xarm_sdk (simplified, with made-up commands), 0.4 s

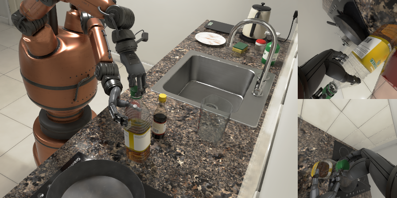R 663 -362 279, 0 -1 -100, 83 -55 0, 28, tips 14 20 104, 20 61 105, 4 60 105, -8 36 46. L 652 -361 168, 98 -4 -17, 6 99 10, 66, tips 12 0 105, 17 -79 106, 3 -79 105, -11 -76 102. Camera 1019 -1023 780, -35 74 -58, 88 47 7
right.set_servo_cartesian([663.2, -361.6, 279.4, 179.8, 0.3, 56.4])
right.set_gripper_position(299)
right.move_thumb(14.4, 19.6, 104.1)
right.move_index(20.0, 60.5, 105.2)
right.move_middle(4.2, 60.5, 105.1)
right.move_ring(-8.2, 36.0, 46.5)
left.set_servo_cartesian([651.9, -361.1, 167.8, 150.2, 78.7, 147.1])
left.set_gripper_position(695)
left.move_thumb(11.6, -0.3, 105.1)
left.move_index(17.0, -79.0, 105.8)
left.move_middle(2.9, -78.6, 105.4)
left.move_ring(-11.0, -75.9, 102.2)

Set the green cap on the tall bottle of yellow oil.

right.set_servo_cartesian([664.8, -361.8, 279.7, 179.3, -0.2, 26.9])
right.set_gripper_position(156)
right.move_thumb(14.4, 22.6, 103.1)
right.move_index(19.5, 59.2, 104.8)
right.move_middle(4.0, 59.6, 104.7)
right.move_ring(-8.2, 35.6, 46.8)
left.set_servo_cartesian([651.5, -361.6, 167.2, 150.6, 78.6, 147.5])
left.set_gripper_position(534)
left.move_thumb(13.9, -27.4, 104.2)
left.move_index(16.1, -64.3, 105.7)
left.move_middle(3.3, -71.4, 105.1)
left.move_ring(-10.5, -71.0, 102.8)
